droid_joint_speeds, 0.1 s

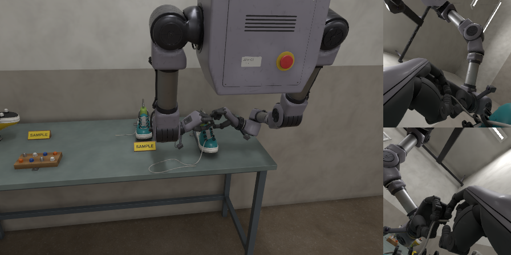R joints 17 2 54 113 -96 -113, 428 0 956, 9 97 -25, -6 25 97, 6, tips 15 31 108, 22 61 109, 5 43 74, -11 40 66, -27 38 59. L joints 10 1 66 109 -94 -127, 409 -10 948, 25 -93 -27, 31 34 -89, 0, tips 16 -39 109, 21 -50 110, 5 -44 68, -12 -41 61, -27 -39 55. Torso joints 587. Base. Camera -737 297 1496, 89 -16 -43, -17 -99 3

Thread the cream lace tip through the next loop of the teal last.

[-0.25, 0.12, 0.50, 0.06, 0.18, 0.28, 0.94, 0.000, 0.000, 0.000, 0.000, 0.000, 0.000, 0.000, 0.000, 0.000, 0.000, 0.000, 0.000, 0.000, 0.000, 0.000, -0.01, -0.01, 0.01, 0.00, 0.00, 0.00, 1.00, 0.000, 0.000, 0.000, 0.000, 0.000, 0.000, 0.000, 0.000, 0.000, -0.001, 0.000, -0.015, 0.000, 0.000, 0.000, 0.000, 0.000, 0.000, 0.00]
